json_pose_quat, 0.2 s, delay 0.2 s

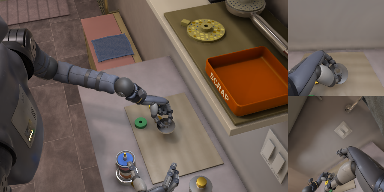R 428 -85 348, 9 99 -14, 99 -10 -12, 96, tips 15 -12 123, 21 106 124, 4 106 125, -13 107 122, -28 104 102. L 519 268 102, 27 -50 -82, -89 -46 0, 11, tips 15 -28 124, 15 -65 125, 7 -45 64, -10 -41 57, -21 -41 52. Camera 379 -590 1140, 5 70 -72, 100 -9 -2
{"right": {"position": [0.428, -0.085, 0.348], "rotation": [0.472, -0.587, -0.474, -0.456], "gripper": 0.096, "thumb": [0.015, -0.012, 0.123], "index": [0.021, 0.106, 0.124], "middle": [0.004, 0.106, 0.125], "ring": [-0.013, 0.107, 0.122], "little": [-0.028, 0.104, 0.102]}, "left": {"position": [0.519, 0.268, 0.102], "rotation": [0.153, 0.817, -0.494, 0.256], "gripper": 0.011, "thumb": [0.015, -0.028, 0.124], "index": [0.015, -0.065, 0.125], "middle": [0.007, -0.045, 0.064], "ring": [-0.010, -0.041, 0.057], "little": [-0.021, -0.041, 0.052]}}

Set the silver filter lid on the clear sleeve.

{"left": {"position": [0.441, 0.222, 0.139], "rotation": [0.176, 0.773, -0.558, 0.244], "gripper": 0.000, "thumb": [0.016, -0.041, 0.121], "index": [0.017, -0.053, 0.122], "middle": [0.007, -0.045, 0.063], "ring": [-0.010, -0.043, 0.056], "little": [-0.021, -0.042, 0.051]}}
